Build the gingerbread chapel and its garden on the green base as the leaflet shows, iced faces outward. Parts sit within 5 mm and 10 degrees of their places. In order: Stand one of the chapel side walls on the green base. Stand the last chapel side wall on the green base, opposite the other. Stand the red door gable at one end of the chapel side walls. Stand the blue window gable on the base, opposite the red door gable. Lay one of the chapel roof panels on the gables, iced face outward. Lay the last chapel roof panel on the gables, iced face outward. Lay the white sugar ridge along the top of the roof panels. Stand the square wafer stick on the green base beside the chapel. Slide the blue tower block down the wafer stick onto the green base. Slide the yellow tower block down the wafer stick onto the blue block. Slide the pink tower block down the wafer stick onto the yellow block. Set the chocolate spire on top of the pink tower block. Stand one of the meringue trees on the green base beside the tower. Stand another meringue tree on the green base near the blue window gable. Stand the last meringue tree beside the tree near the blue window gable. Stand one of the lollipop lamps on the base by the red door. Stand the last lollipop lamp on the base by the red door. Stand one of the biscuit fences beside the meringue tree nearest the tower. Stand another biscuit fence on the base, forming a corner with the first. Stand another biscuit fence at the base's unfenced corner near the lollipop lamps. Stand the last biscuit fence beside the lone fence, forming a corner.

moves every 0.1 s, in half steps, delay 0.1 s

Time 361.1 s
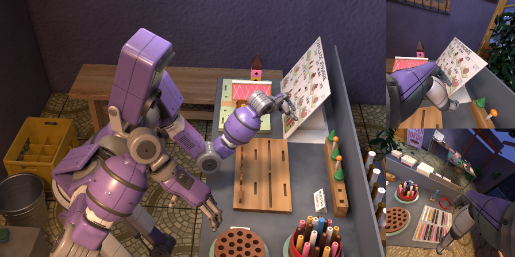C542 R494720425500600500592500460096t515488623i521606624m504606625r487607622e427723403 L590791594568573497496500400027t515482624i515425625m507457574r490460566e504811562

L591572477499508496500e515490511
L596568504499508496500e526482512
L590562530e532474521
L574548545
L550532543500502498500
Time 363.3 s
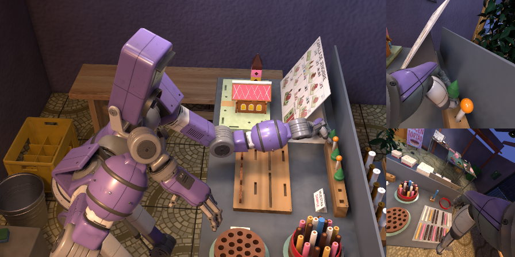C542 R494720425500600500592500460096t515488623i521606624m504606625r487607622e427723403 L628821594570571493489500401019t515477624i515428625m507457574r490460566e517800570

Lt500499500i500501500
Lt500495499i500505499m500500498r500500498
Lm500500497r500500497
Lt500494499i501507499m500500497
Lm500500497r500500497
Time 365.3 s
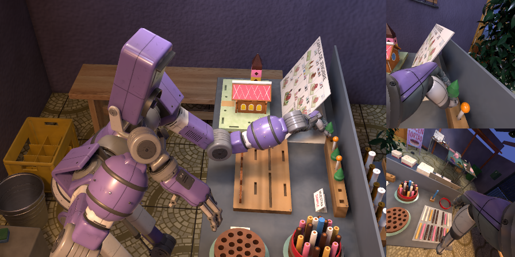C542 R494720425500600500592500460096t515488623i521606624m504606625r487607622e427723403 L620808591570571495491501400017t515475625i515431625m507456566r490459559e515803568

L430452510507492504500e477520508
L429454520507490504500
L432456532507488504500
L434460542508488506500
L438464549510490508500
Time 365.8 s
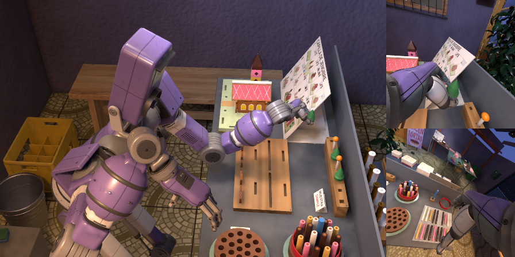C542 R494720425500600500592500460096t515488623i521606624m504606625r487607622e427723403 L601795596568573505500507400017t515475625i515431625m507456566r490459559e509808569

L440468555510490508500
L443472560510490506500e489504538
L445476566510490506500e487504545
L448478569508492506500
L450482569506492507500
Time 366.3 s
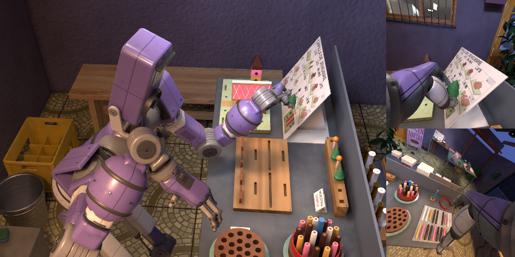C542 R494720425500600500592500460096t515488623i521606624m504606625r487607622e427723403 L585787612563576517507516402017t515475625i515431625m507456566r490459559e505810577

L453484572505494505500
L453486576505496505500
L455492576505500503500
L458496577e468504545
L458496579502504500500
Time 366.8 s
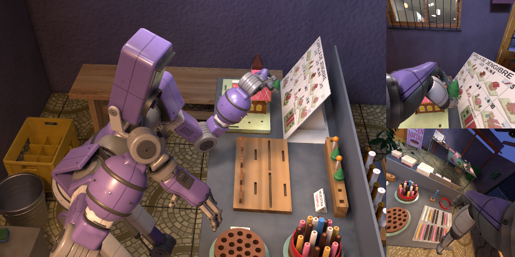C542 R494720425500600500592500460096t515488623i521606624m504606625r487607622e427723403 L572784633559577522509521403017t515475625i515431625m507456566r490459559e500811588

L459498581500506500500
L461502580498508499500
L461508582498510499500
L463510582495512497500
L464512584493516496500
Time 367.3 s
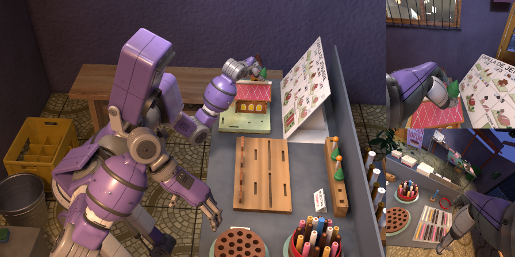C542 R494720425500600500592500460096t515488623i521606624m504606625r487607622e427723403 L562784654561577516502519402017t515475625i515431625m507456566r490459559e492811598

L466518583493516496500
L466522583493518496500
L468526583493518496500
L470530582490518494500
L469538580490518494500
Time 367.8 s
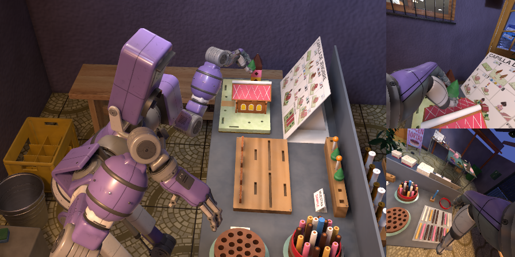C542 R494720425500600500592500460096t515488623i521606624m504606625r487607622e427723403 L553790676566575499486511402017t515475625i515431625m507456566r490459559e486809607

L472544575491518496500
L474552569491516498500t501494499m500499500
L475560562491516498500
L478572551493514498500
L483578539494510500500
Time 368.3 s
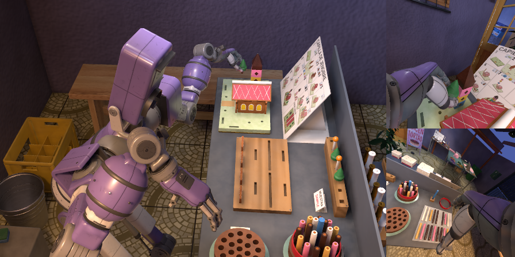C542 R494720425500600500592500460096t515488623i521606624m504606625r487607622e427723403 L546803695567572481470503405017t515475625i515431625m507456566r490459559e481803617

L487582522496506501500
L491578506498504500500
L495566495498502500500
L498548492
L499526494
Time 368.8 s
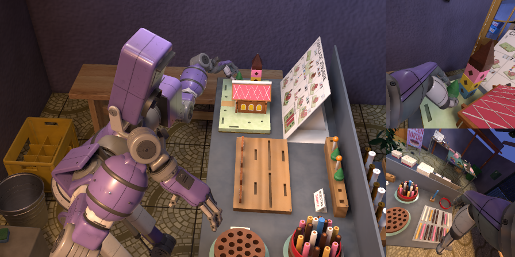C542 R494720425500600500592500460096t515488623i521606624m504606625r487607622e427723403 L543823698566571475464500407017t515475625i515431625m507456566r490459559e478802619

L499508496
hold
hold
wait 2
L500502502500500498500
L500506502501500496500
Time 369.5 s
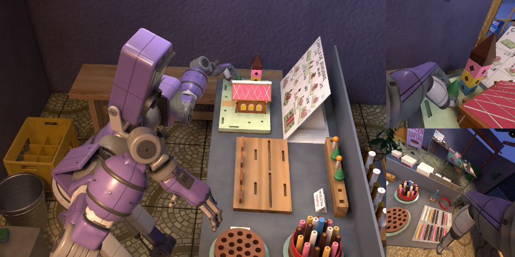C542 R494720425500600500592500460096t515488623i521606624m504606625r487607622e427723403 L543825697566571475465500406017t515475625i515431625m507456566r490459559e478804617

L500508502500500494500
L498510500501500496500
L498508500
L500506500
L500504500
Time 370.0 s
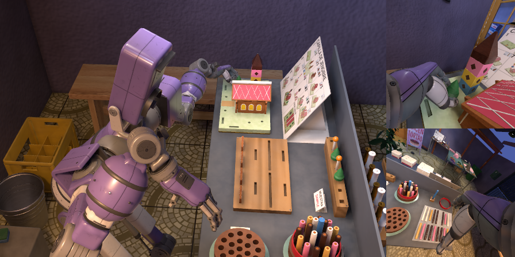C542 R494720425500600500592500460096t515488623i521606624m504606625r487607622e427723403 L543827697568569475465502407017t515475625i515431625m507456566r490459559e478804617

L500504500
L500506500
L500508500
L500508500
L500508500498500500500
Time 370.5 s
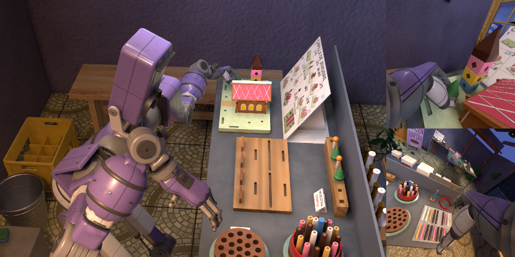C542 R494720425500600500592500460096t515488623i521606624m504606625r487607622e427723403 L543828697568569475465502407017t515475625i515431625m507456566r490459559e478804617

L500510500
L500510500498500500500
L500508500
hold
hold
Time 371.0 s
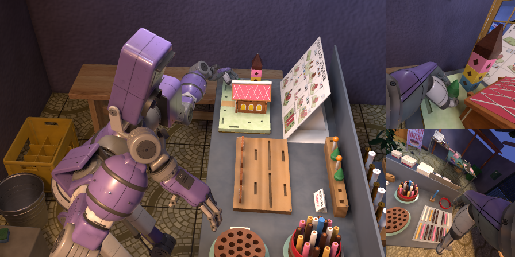C542 R494720425500600500592500460096t515488623i521606624m504606625r487607622e427723403 L543830697568569474465500407017t516476625i515431625m507456566r490459559e478804617

L500502500
Lt500495499i500504499
L500500500t500498500i500501500
Lt500501500i500499500
Lt500502500i500499500
Lt500502500i500498500
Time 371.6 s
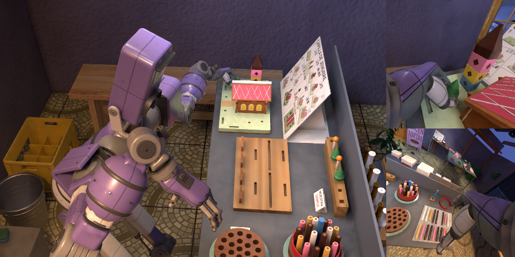C542 R494720425500600500592500460096t515488623i521606624m504606625r487607622e427723403 L543830697568569474465500407019t516476625i515429625m507456566r490459559e478804617

Lt500503500i500497500
L500498500t500505500i500495500m500500501r500500501
Li500497500m500501504r500501504
Lt499503500i500498500m500500505r500501505
Lm500500506r500501505
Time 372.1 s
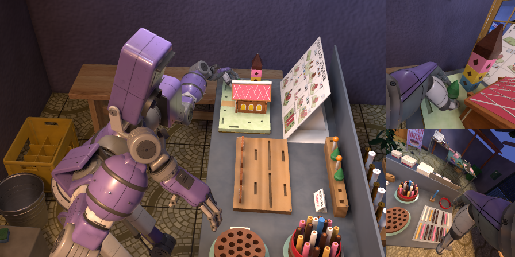C542 R494720425500600500592500460096t515488623i521606624m504606625r487607622e427723403 L543830697568569474465500407026t516482625i515425625m507456568r490459561e478804617

hold
L499498502r500500502
L487486505m499501501
L473474509r500500501
L466466513m500500501
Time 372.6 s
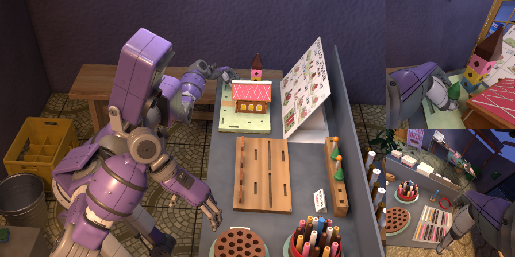C542 R494720425500600500592500460096t515488623i521606624m504606625r487607622e427723403 L541828698568569474465500406027t515482625i515424625m506456574r490460565e477804617

L464458513
L465436501
L469414485
L485406456
L500406434
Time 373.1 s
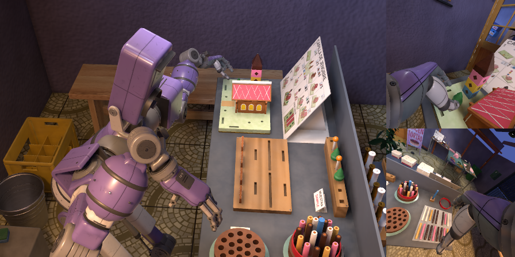C542 R494720425500600500592500460096t515488623i521606624m504606625r487607622e427723403 L532811698568569475465501406027t515482625i515424625m507456574r490460566e472803619

L516416411e513522472
L530432401500502498500
L542446392
L552460388
L556472389500500500500
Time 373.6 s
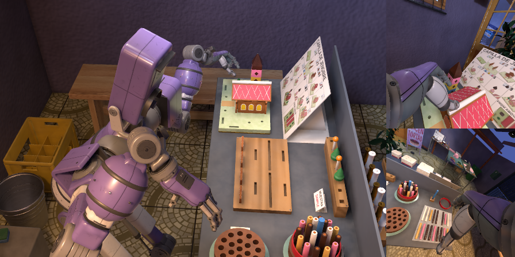C542 R494720425500600500592500460096t515488623i521606624m504606625r487607622e427723403 L540791669568569476465501406027t515482625i515424625m507456574r490460566e476811609

L560480388500498500500
L564486387500496500500
L564492388500494500500
L567498390500492500500
L567504390500490500500
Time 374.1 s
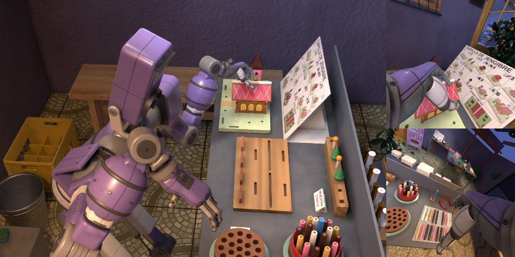C542 R494720425500600500592500460096t515488623i521606624m504606625r487607622e427723403 L557788640569569480471502404027t515482625i515424625m507456574r490460566e482816596

L567508392500490500500
L570512393500490500500
L572516397498492500500
L574520396499492502500
L575524400499490502500
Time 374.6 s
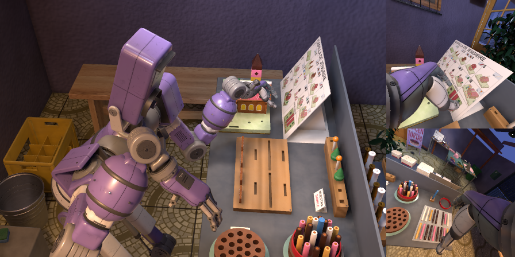C542 R494720425500600500592500460096t515488623i521606624m504606625r487607622e427723403 L574791614570570486479502402027t515482625i515424625m507456574r490460566e489818583

L576528402500490500500e533492442
L578532401500490500500e530488465
L579534405498492500500e533482475
L578538412498494500500e537478482
L581544413e539476474
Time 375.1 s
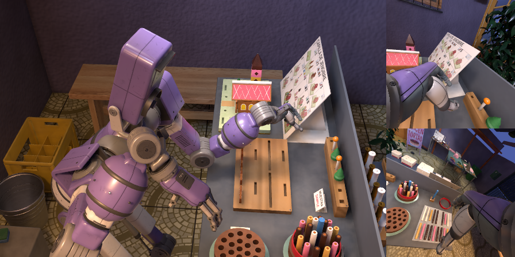C542 R494720425500600500592500460096t515488623i521606624m504606625r487607622e427723403 L595799588570571492488501401027t515482625i515424625m507456574r490460566e499815570

L583550421e542474473
L581552430498500500500e543468483
L569550449e538470486
L553542472e528476487
L528526487
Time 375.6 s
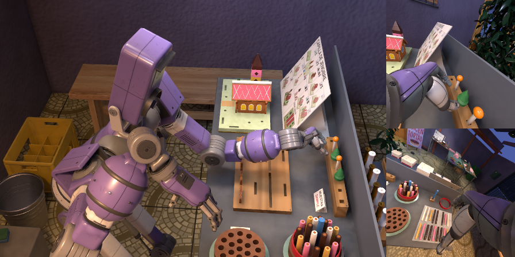C542 R494720425500600500592500460096t515488623i521606624m504606625r487607622e427723403 L617813569570571493490501401027t515482625i515424625m507456574r490460566e512806563

hold
hold
hold
hold
hold
L515514500
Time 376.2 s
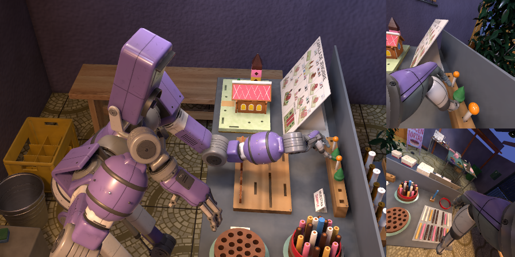C542 R494720425500600500592500460096t515488623i521606624m504606625r487607622e427723403 L618814569570571493489500401027t515482625i515424625m507456574r490460566e512805563

L529528499t500496500i500503500
L534534497t500494500i500505500
L530530496
L518518497t500495500i500505500
L508506500t500495500i500505500
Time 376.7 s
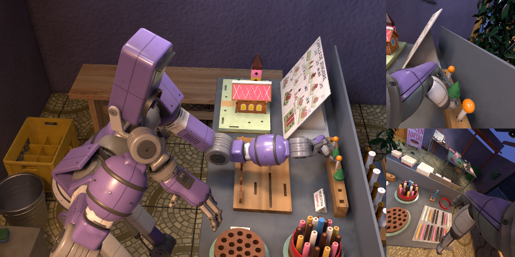C542 R494720425500600500592500460096t515488623i521606624m504606625r487607622e427723403 L625821568570571493489500401020t515478625i515428625m507456574r490460566e516802562

Lt500495500i500502500
Lt500496499i500503499m500500499
Lt500494498i500506498m500500497r500500497
hold
Lt500493499i501507499m500500497r500500497
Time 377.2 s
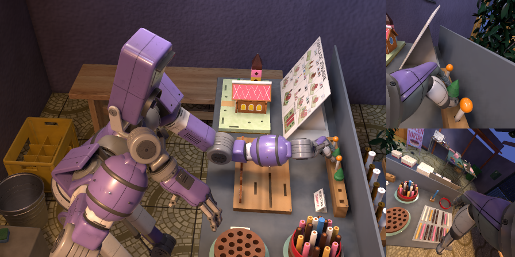C542 R494720425500600500592500460096t515488623i521606624m504606625r487607622e427723403 L626822568570571492489500401017t515476625i515430625m507456573r490460565e516801561

Lm500500497r500500497
L500498500m500500497
L500486500
L498472500m500500497r500499498
L493466504
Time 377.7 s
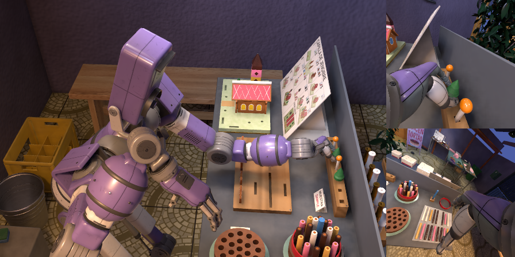C542 R494720425500600500592500460096t515488623i521606624m504606625r487607622e427723403 L626820568570571492489500401017t515475625i515431625m507456569r490460561e516801561

L486466508
L464476522
L445486535
L434494542
L430498547e447542543
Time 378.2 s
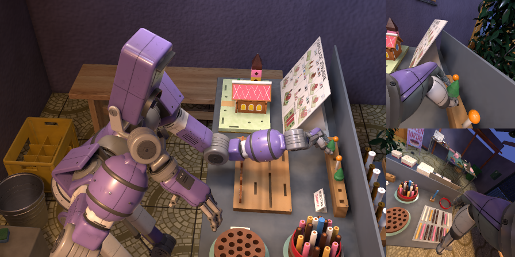C542 R494720425500600500592500460096t515488623i521606624m504606625r487607622e427723403 L618813573570571492489500401017t515475625i515431625m507456566r490459559e512806565

L429500551
L429502553
L431504553500494500500
L433504552500488500500
L433506554500478500500e457518519
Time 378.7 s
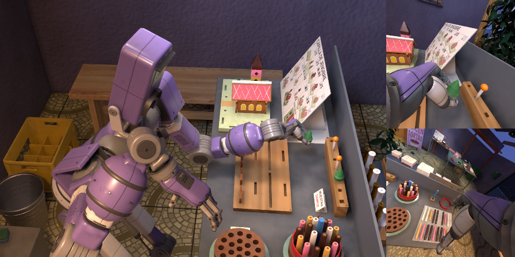C542 R494720425500600500592500460096t515488623i521606624m504606625r487607622e427723403 L599813586571570493491500400017t515475625i515431625m507456566r490459559e497816575

L436506556500470500500
L436508558500464502500
L439508559500462502500
L441510561500462500500
L446510562500464500500e483506506
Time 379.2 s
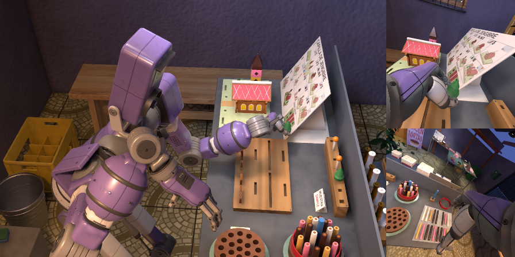C542 R494720425500600500592500460096t515488623i521606624m504606625r487607622e427723403 L581815602570571512517500402017t515475625i515431625m507456566r490459559e487820577

L449512567500462502500e488502511
L456512569502464501500
L460516570502464500500
L465518573500464500500
L476518568500472500500
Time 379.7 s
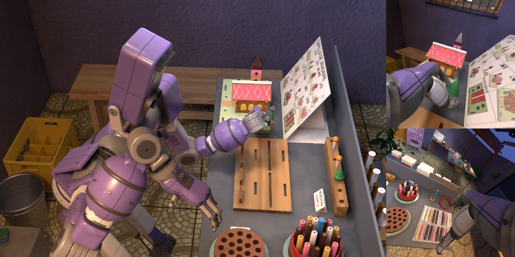C542 R494720425500600500592500460096t515488623i521606624m504606625r487607622e427723403 L567819623561570537552500415017t515475625i515431625m507456566r490459559e485820579

L489520561500480500500
L496526549500488500500
L500526533
L500516515500498500500
hold
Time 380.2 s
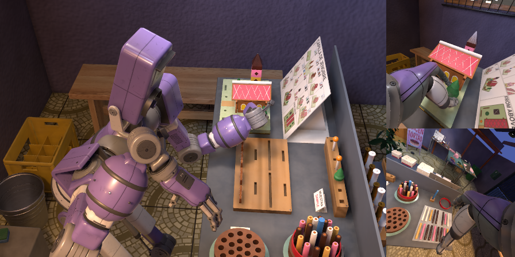C542 R494720425500600500592500460096t515488623i521606624m504606625r487607622e427723403 L564824636556571544562500422017t515475625i515431625m507456566r490459559e485819581

hold
L502500500
hold
L500502500502500500500
L498506499503500495500
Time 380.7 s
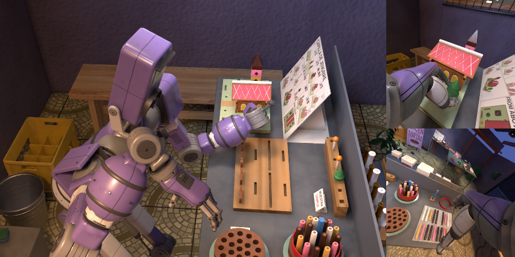C542 R494720425500600500592500460096t515488623i521606624m504606625r487607622e427723403 L564825637555570545563500422017t515475625i515431625m507456566r490459559e485819581

L497510497504500493500e483506504
L498510499505500495500e485506504
L498508500503500497500
L498506500
L500504500
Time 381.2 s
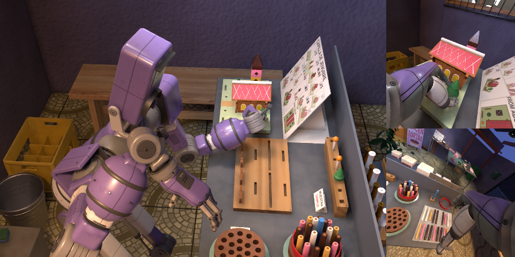C542 R494720425500600500592500460096t515488623i521606624m504606625r487607622e427723403 L564827637558567547563500422017t515475625i515431625m507456566r490459559e483821581

L500506500
L500506500
L500508500
L500508500
L500510500
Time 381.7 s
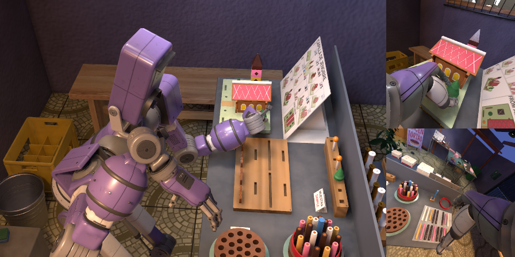C542 R494720425500600500592500460096t515488623i521606624m504606625r487607622e427723403 L564829637558567547563500422017t515475625i515431625m507456566r490459559e482821581

L500510500
L500510500
L500508500
hold
L500500500
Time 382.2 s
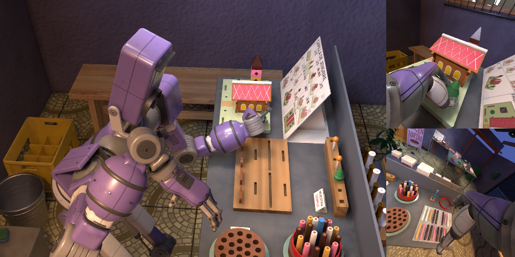C542 R494720425500600500592500460096t515488623i521606624m504606625r487607622e427723403 L564831637558566547563500422017t515475625i515431625m507456566r490459559e482821581

hold
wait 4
L500498500t500494499i501505499r500499500
Lt500498500i500502500r500499500
L500498500t500501500i500499500r500501500
Lt500501500i500499500r500501500
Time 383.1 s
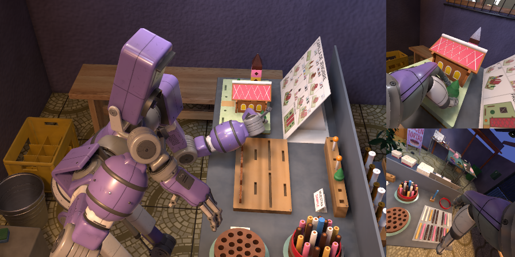C542 R494720425500600500592500460096t515488623i521606624m504606625r487607622e427723403 L564830637558567547563500422019t515477625i515429626m507456566r490459559e482821581

Lt500502500i500498500
Lt500502500i500498500
Lt500506500i500495500m500500501r500500501
Li500496500m500500504r500500504
Lm500500506r500501505
Lm500500506r500500505
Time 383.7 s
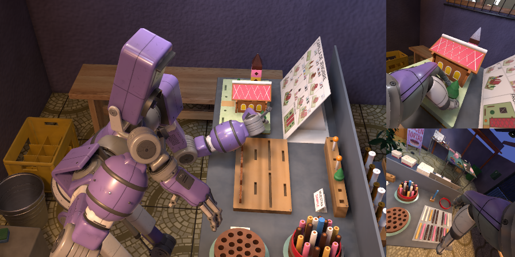C542 R494720425500600500592500460096t515488623i521606624m504606625r487607622e427723403 L564830637558567547563500422027t515482625i515424626m507456569r490459562e482821581

Lt500500499r500500503
L500498498
L489486490
L479476483
L472470478
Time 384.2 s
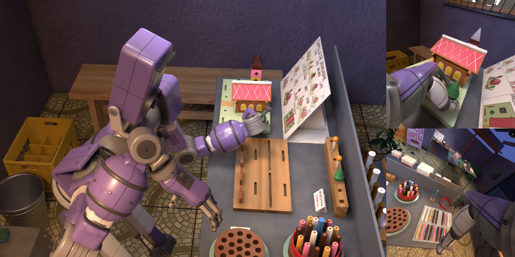C542 R494720425500600500592500460096t515488623i521606624m504606625r487607622e427723403 L563829636558567547563500422027t515482624i515424626m507456574r490460566e481821580

L474468472
L494470454500502502500m499500501
L517472431500506502500
L538478414500514500500e525496471
L552482404500520500500e527494470
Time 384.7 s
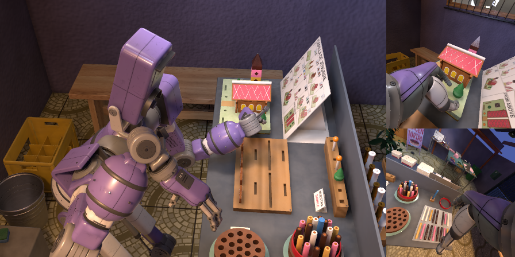C542 R494720425500600500592500460096t515488623i521606624m504606625r487607622e427723403 L560821624559567545561500421027t515482624i515424626m506456574r490460566e481822575

L561484400500526502500e531492467
L561486402499530502500e531492469
L564488403499532502500e529490470
L564488405499532502500e529488470
L564488405498532500500e532486471
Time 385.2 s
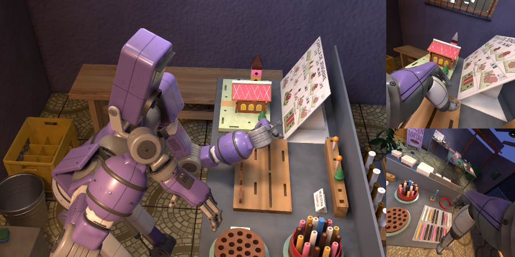C542 R494720425500600500592500460096t515488623i521606624m504606625r487607622e427723403 L576817597567568530540501408027t515482624i515424626m506456574r490460566e489820567

L566490403499534502500e534484471
L566490403499534502500e540480488
L566490403499532502500e546474501
L568492404499532502500e551468507
L571492405498532500500e556464510
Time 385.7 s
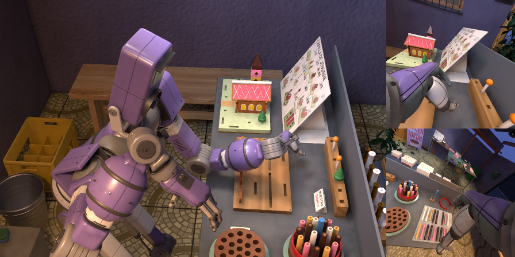C542 R494720425500600500592500460096t515488623i521606624m504606625r487607622e427723403 L594814570571570509512501401027t515482624i515424626m506456574r490460566e499815562

L571496407498528500500e554460492
L568500412499522502500e553454482
L557506432500514500500e544458478
L546510455500506500500e535464483
L525508477e520480491
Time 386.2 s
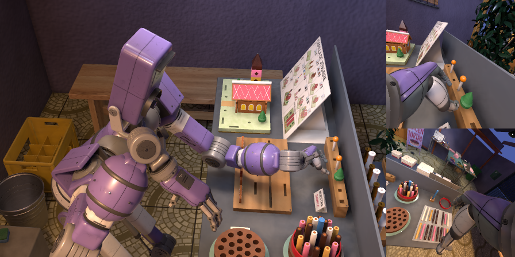C542 R494720425500600500592500460096t515488623i521606624m504606625r487607622e427723403 L614814545570571494490501401027t515482624i515424626m506456574r490460566e516801558

Le506494500
hold
hold
L515516500
L529528499t500498500i500503500
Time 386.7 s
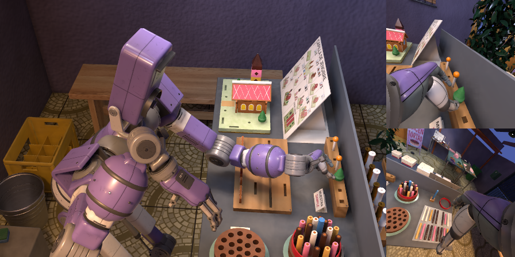C542 R494720425500600500592500460096t515488623i521606624m504606625r487607622e427723403 L616814543570571493490501401027t515482624i515424626m506456574r490460566e516801558

L532532498t500495500i500505500
L528526497i500505500
L518518497t500496500i500506500
L508508498t500497500i500506500
L502502500t500497500i500506499
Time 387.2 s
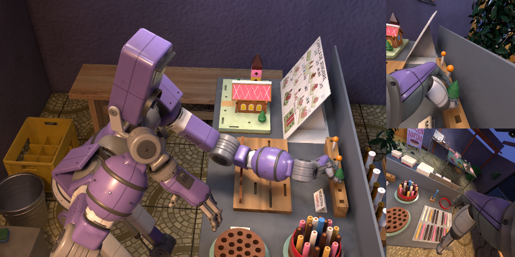C542 R494720425500600500592500460096t515488623i521606624m504606625r487607622e427723403 L623821543570571493490501401020t515478624i516429626m506456574r490460566e520796554

Lt499500500i500502499
Lt500495499i500505498m500500498r500500499
Li500505499m501500497r500500497
Lt501494499
Lm500500497r500500497
